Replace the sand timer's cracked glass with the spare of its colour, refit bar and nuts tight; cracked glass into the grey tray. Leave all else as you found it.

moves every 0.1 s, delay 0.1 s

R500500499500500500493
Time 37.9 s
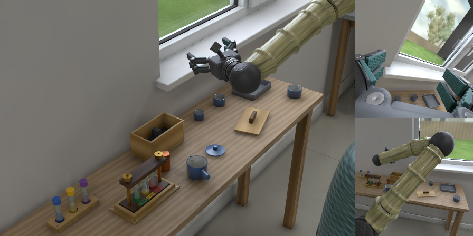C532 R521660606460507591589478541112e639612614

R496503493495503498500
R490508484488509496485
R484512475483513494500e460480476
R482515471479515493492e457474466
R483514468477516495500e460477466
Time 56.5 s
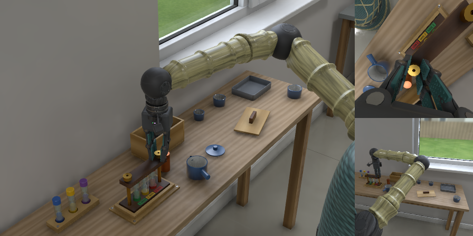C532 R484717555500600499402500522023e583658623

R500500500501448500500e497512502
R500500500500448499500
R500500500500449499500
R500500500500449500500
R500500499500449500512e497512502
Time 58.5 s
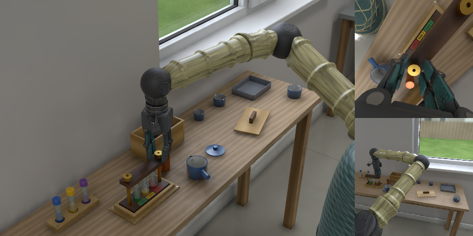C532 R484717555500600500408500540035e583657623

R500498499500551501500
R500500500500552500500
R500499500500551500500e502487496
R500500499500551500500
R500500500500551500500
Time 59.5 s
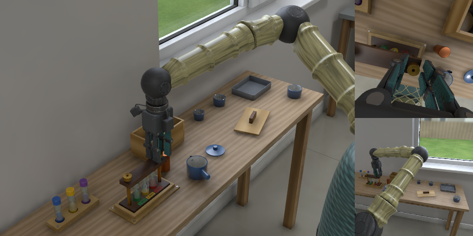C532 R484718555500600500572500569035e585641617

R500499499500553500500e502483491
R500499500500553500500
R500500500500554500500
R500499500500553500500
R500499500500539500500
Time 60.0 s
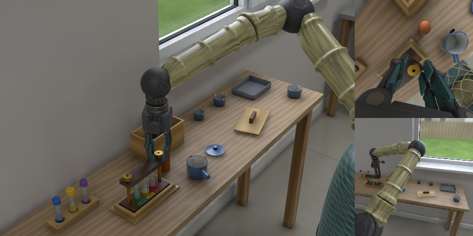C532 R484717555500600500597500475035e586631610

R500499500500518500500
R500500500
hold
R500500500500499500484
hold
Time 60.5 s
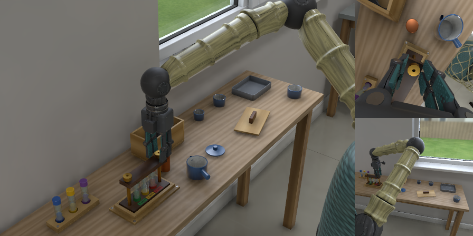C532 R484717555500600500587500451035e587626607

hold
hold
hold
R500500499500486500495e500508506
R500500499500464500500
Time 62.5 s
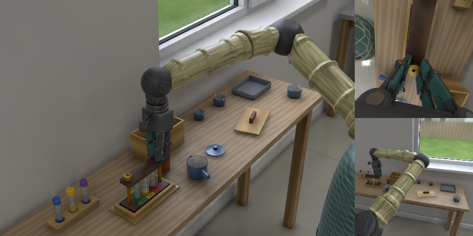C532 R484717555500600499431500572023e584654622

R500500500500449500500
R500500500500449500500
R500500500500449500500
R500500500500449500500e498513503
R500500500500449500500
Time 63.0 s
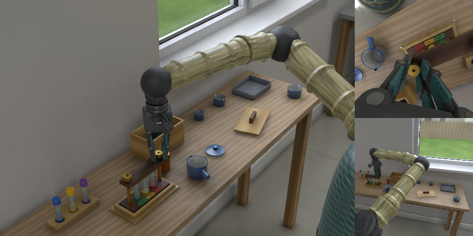C532 R484717555500600500403500474023e582661623

R500500500501448500500
R500500500501448500500
R500500500500449500500e498512502
R500500500500449499500
R500500500500448500500
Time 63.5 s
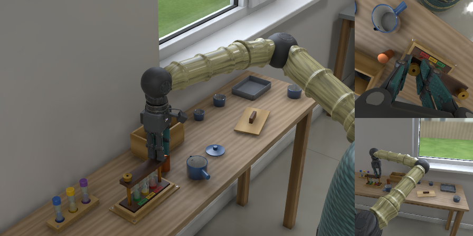C532 R484717555500600500468500405023e581667625

R500499499501456500500
R500498500501477500500e498505500
R500497499500494500500
R500496499
R500496500
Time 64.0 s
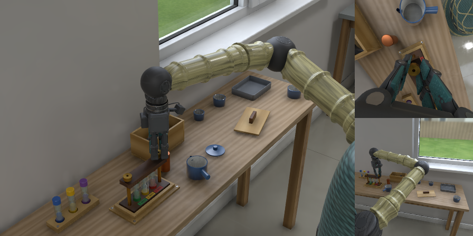C532 R484716555500600500517500402023e581670625

hold
R500499500
hold
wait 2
R500486500500508500500
R497474500500519500500
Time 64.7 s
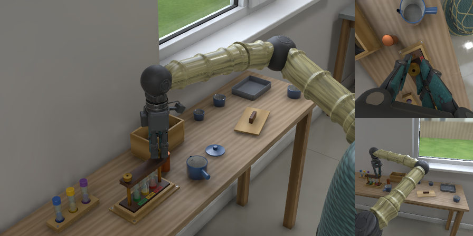C532 R484715555500600500517500401023e581670625

R485475504500533500500
R471486509500544500500
R462494513500548500500e481491485
R460499513500549501500
R463506512501550501500
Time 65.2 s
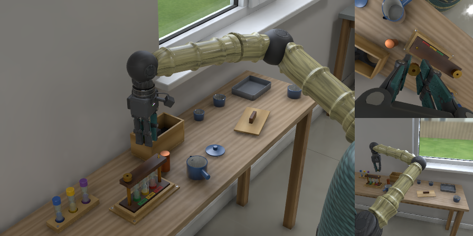C532 R473706559501600500454500411023e575662619

R467514511501551501500
R475523509501551501500
R483531506500551501500
R491539503500550501500e494513500
R497543501500549501500
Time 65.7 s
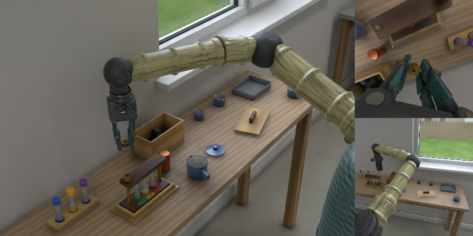C532 R457715565501600500401501488023e567661612

R500544500500547501500
R501541500500544500500
R501537500500539500500
R500533500500533500500
R500525499500520501500
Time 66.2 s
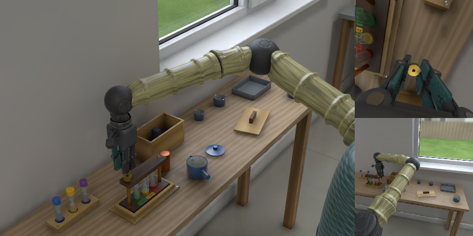C532 R456738565501600500426500568023e565667613

R500519499500508501517
R501509500
hold
R500499500
hold
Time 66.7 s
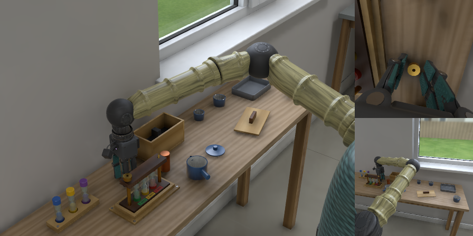C532 R456747565500600500440500580040e564670614

hold
R500486500500503500500
R500472500500509500500e503488499
R500461500500523500500e503481497
R500457499500536500500e503474494
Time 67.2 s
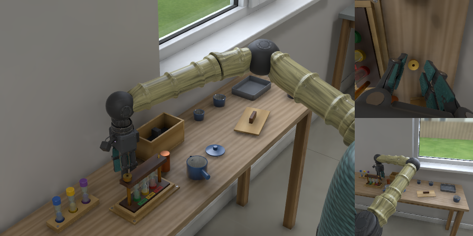C532 R456741565499600500445500584040e565668614

R500454499500542500500e503470492
R501454498500544500500e503471491
R501457494500546500500
R502461489500548500500
R503467481500548500500
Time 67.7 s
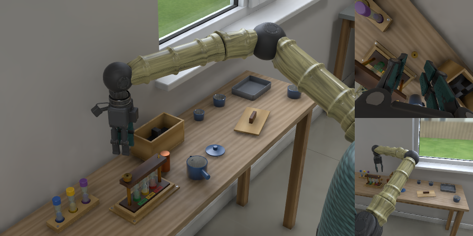C532 R457715563500600500529500596040e567652610

R504475474500547500500
R505484468500547500500
R507490463500545500503
R508495459499544500500
R508500456499545500500
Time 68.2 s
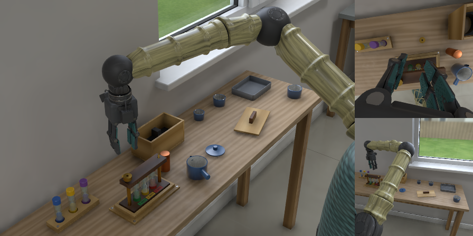C532 R460704547500600500592500538040e567637600

R507505458500545500500e494480477
R506509462500544500503
R505517476500535500500
R502525491500523500500
R500526499499512500500
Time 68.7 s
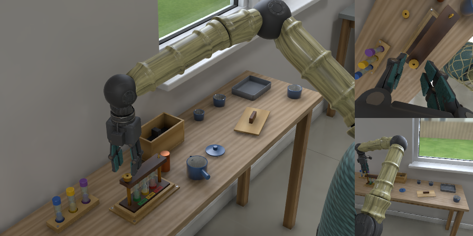C532 R463710528500600501594500465043e564626588

R499520501
R500511501
hold
hold
hold
R500500499500500500474
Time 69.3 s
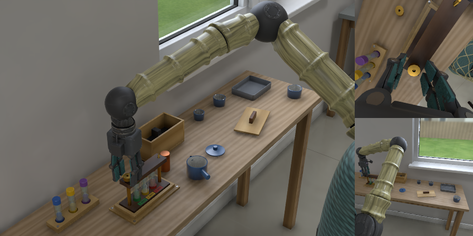C532 R463718529500600500591500459043e562628588

R500500500
hold
hold
R500499500500492500500
R501499500500471500493
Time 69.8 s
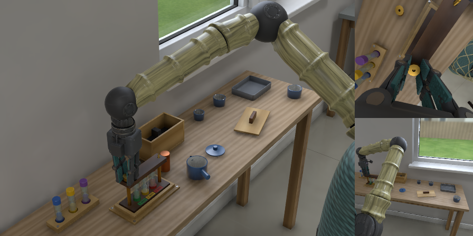C532 R463718528500600500591500459022e562628588

R500499500500453500504
R500500500500447500500
R500500499500446500500
R501500500500447500500
R501500500500447500500e497522513
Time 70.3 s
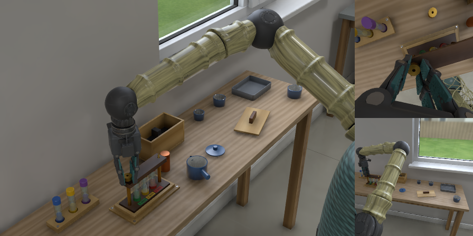C532 R463718528500600500593500537022e561637594

R500500500500447500500
R500500500500448499500
R500500500500448499500
R501500500500448500500
R501500500500449500500
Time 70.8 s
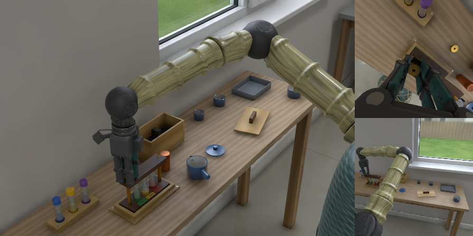C532 R463718529500600500519500598022e559647599

R501500500500449499500e496517505
R500500500501449499500
R500500500501449500500
R501500499500449500500
R501500500500448499500e496515503
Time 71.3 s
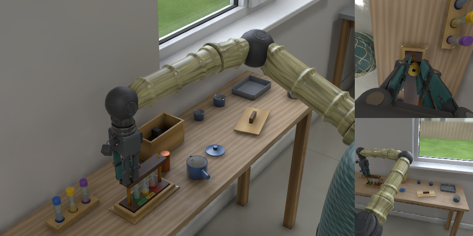C532 R463718529500600500430500571022e558655602

R500500500500448499500
R500500500500449500500
R500500500500449500500
R501500500500449500500e497513502
R500500500501449500500
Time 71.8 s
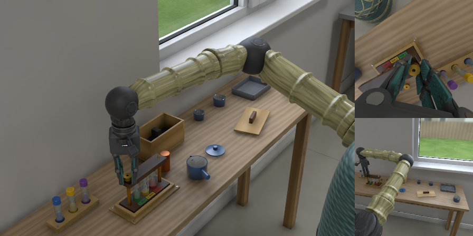C532 R463718529500600500402500481022e556662604

R500500500500449500500
R501500500500449499500
R501500499501449500500e497512501
R500500500501457500513
R500500500500476499500
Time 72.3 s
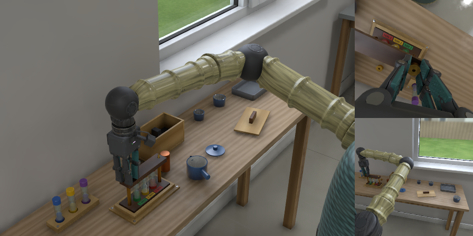C532 R463718529500600500460500408022e555669605

hold
hold
R500500499500509500500
R500500499500528500500
R500499500500544501500
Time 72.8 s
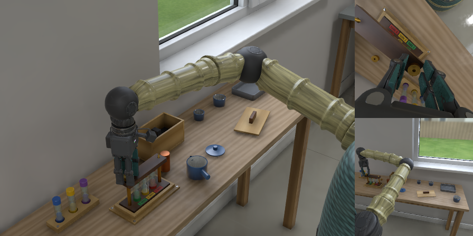C532 R463718529500600500476500403035e555670605

R500499500500551500500
R500500500500552500500e502491499
R500500500500551500500
R501500500500551500500
R500499500500551500500
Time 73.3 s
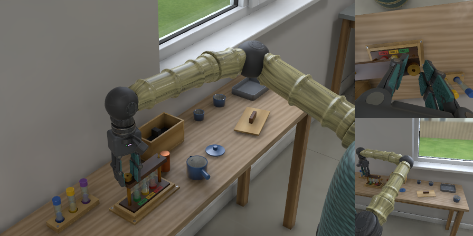C532 R463718529500600500408500460035e556664604

R500499499500551500500e502490498
R500500500500552500500
R500500500500551501500
R500499499500551501500
R500499499500551500500
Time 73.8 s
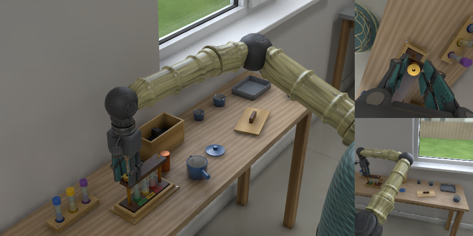C532 R463718529500600500416500554035e557657602

R500499500500551500500e502488496
R500500500500551500500
R500499500500551501500
R500499500500551501500
R500499500499551500500
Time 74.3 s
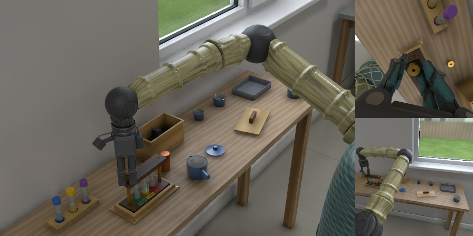C532 R463718529500600500497500600035e558649600

R500500500499551500500
R500500500500552500500e503484493
R501499500500553500500
R500499500500553500500
R500500500500554500500
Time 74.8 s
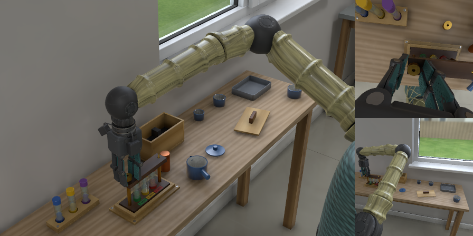C532 R463717529500600499582500557035e560640596

R500500499500554500500
R500499500500553500500e503481487
R500499500500545500500
R500500500500524500500
hold
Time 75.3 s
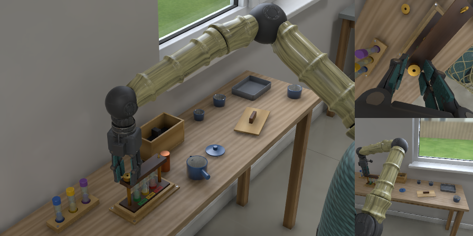C532 R463718529500600500593500464035e562630589

hold
R500499500500500500484
hold
hold
hold
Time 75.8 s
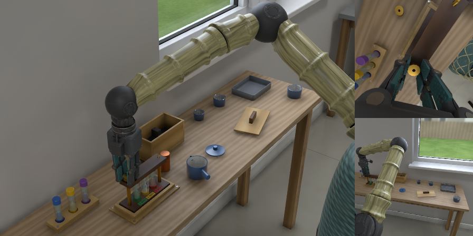C532 R463717529500600500591500459023e562629589

R501500500500498500500
R501500500501482500495
R500500500501460500500
R500500500500449500500
R500500500500447500500
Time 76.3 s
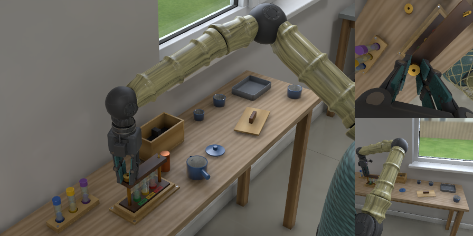C532 R463717528500600500599500488023e562632591

R501500500500446500500e497523514
R501500500500447500500
R500501500500447499500
R500501500500448499500
R501500500500448499500
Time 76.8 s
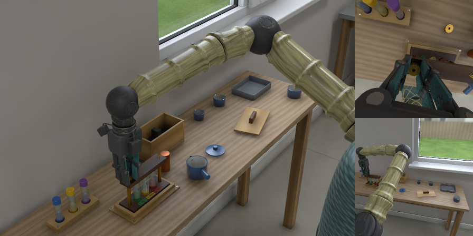C532 R463717528500600500563500578023e560643597

R501500500500448500500
R501501500500449500500e497519508
R500501500500449500500
R500501501500449499500
R501501500501449499500
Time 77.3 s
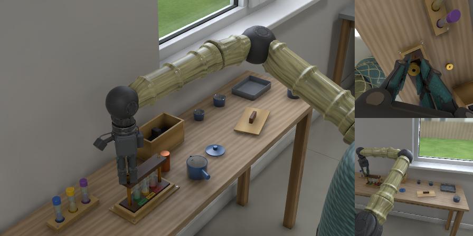C532 R463717528500600499480500598023e558652601

R501501500501449500500
R501501500500449500500
R501501500500449499500e497516504
R501501500501449499500
R501501500501449499500
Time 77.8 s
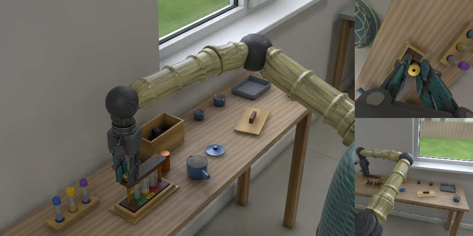C532 R463717528500600500404500529023e557660603

R501501500500448499500
R500501500500449499500
R500501500500449499500e497514502
R500501500500449500500
R500501500500449500500
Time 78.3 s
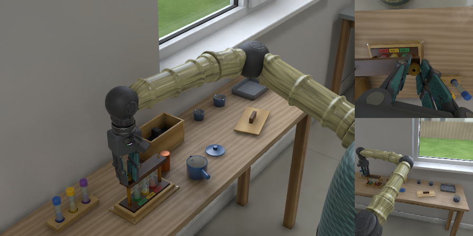C532 R463717528500600500422500437023e555666604

R500501500500450500512
R500501500500466500500
R500501500501486500500
hold
R500499499500502500500
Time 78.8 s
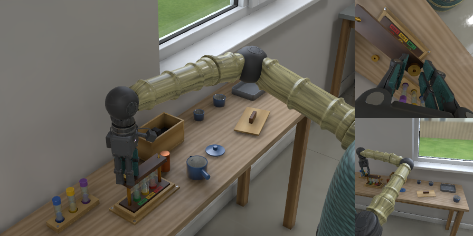C532 R463718529500600500481500402035e555670605

R500499499500518500500
R500500500500538500500e501497500
R500500499500549500500
R500500500500551500500
R501499500500551500500
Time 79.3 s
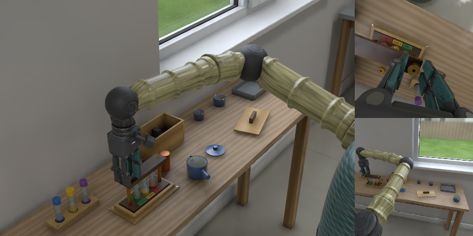C532 R463718529500600500438501422035e555668604

R500499500500551501500
R500500500500552501500
R500499499499551500500e502490498
R500499499499551500500
R500500500500551500500
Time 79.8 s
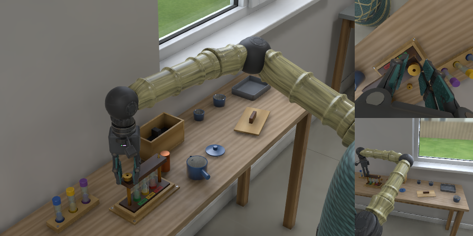C532 R463717528500600500400500508035e556661603

R500500500500551500500e503489498
R500499500500551500500
R500500500500551500500
R500499500500551501500
R501500500500551501500e503487497
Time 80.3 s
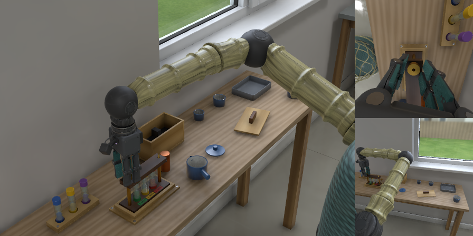C532 R463717529500600499451501587035e558654601

R500499500500552500500
R500500500500551500500
R500499499500551500500
R500499500500551500500
R500499500500553500500e504484493
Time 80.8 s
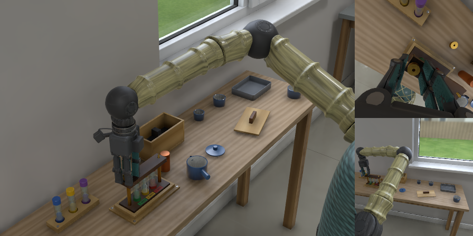C532 R463717529500600500536500593035e559645598

R500500500500553500500
R500500500500553501500
R500499500500553501500
R500499499500554500500
R500499500500552500500
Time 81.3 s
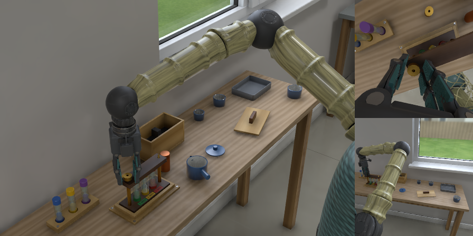C532 R463717529499600500599501510035e561635593

R500500500500535500500
R501500500500514500500e501498499
hold
hold
R500499499
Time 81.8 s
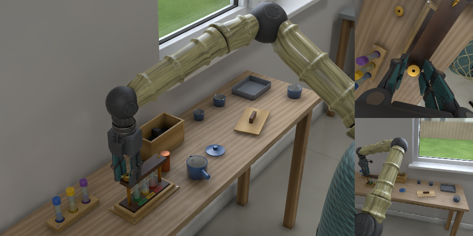C532 R463718529500600500591500458035e562630589

hold
hold
R500499499
hold
hold
hold
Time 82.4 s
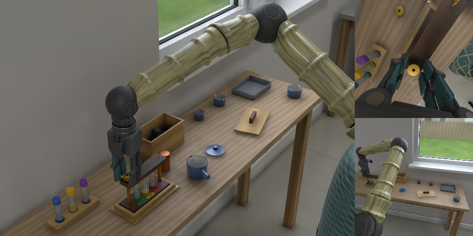C532 R463717528500600500591500459035e562629589

R500500500500500500484
hold
hold
hold
R500500500500491500500
R500500500500470500495
